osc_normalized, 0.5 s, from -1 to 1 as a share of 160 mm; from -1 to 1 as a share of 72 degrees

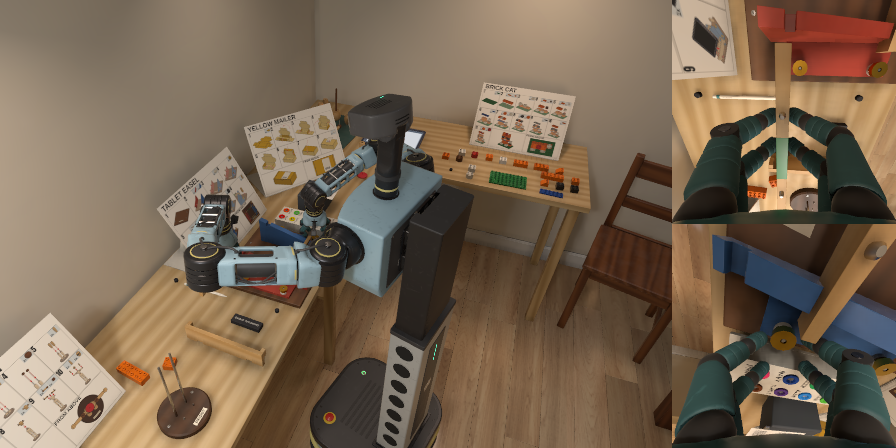R 419 -177 51, 15 -22 -97, 82 58 -1, 33, tips 19 -25 131, 19 25 131, -19 24 131, -19 -25 131. L 484 200 162, 4 1 -100, -97 -26 -4, 5, tips 19 9 130, 19 -12 131, -19 -12 130, -19 9 130. Base. Camera -407 903 1212, 43 -64 -64, -82 -57 1

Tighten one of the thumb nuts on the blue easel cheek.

[0.000, -0.002, 0.003, 0.000, 0.002, 0.004, 0.57, 0.000, 0.031, 0.000, 0.000, -0.032, 0.000, 0.000, -0.021, 0.001, 0.000, 0.026, 0.000, 0.000, 0.000, 0.000, 0.000, 0.000, 0.000, 1.00, 0.000, 0.000, 0.000, 0.000, 0.000, 0.000, 0.000, 0.006, 0.000, 0.000, 0.000, 0.000, 0.000, 0.000, 0.000]
